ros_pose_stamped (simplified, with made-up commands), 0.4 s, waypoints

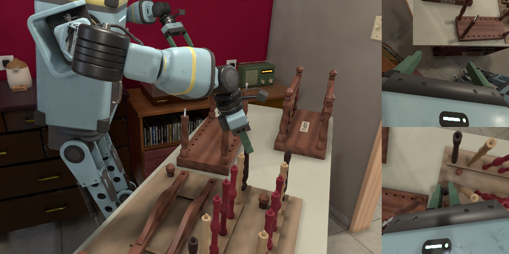R 481 -421 171, 42 -2 -91, -4 -100 1, 16. L 339 350 296, 49 -42 -76, -64 -76 0, 110. Base. Camera 265 -1178 585, 7 90 -42, 100 -7 2
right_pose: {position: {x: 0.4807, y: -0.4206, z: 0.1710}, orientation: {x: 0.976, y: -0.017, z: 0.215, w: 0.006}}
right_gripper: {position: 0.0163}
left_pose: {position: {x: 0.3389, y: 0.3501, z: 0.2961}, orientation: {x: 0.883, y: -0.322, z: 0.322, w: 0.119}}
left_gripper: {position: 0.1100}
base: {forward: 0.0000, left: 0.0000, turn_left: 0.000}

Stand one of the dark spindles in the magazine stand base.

right_pose: {position: {x: 0.4886, y: -0.3816, z: 0.2223}, orientation: {x: 0.976, y: -0.022, z: 0.215, w: 0.007}}
right_gripper: {position: 0.0000}
left_pose: {position: {x: 0.3390, y: 0.3505, z: 0.2965}, orientation: {x: 0.883, y: -0.321, z: 0.322, w: 0.119}}
base: {forward: -0.0001, left: 0.0000, turn_left: 0.000}
